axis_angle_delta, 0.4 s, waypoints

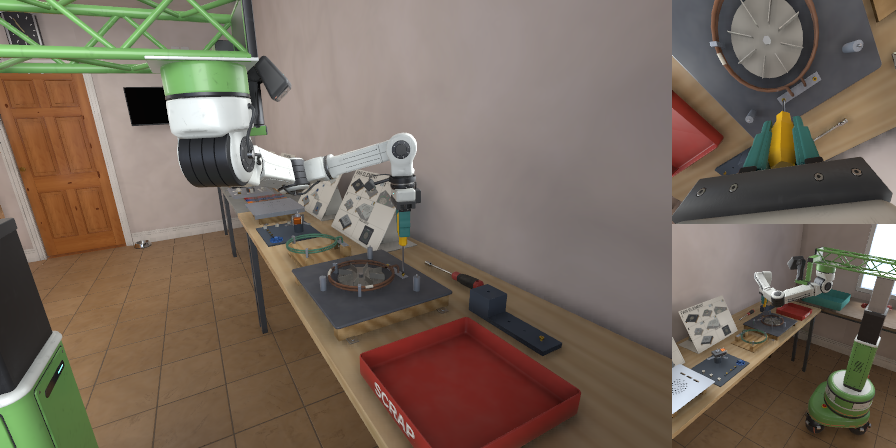R 788 67 186, 2 0 -100, 41 91 1, 27. Base. Camera 281 -658 479, 37 88 -29, 91 -40 -5

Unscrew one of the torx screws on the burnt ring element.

position: 0.0 0.0 -0.1; rotation: -0.01 0.00 1.00 56.2; gripper: 0.0
base: 0.0 0.0 0.0
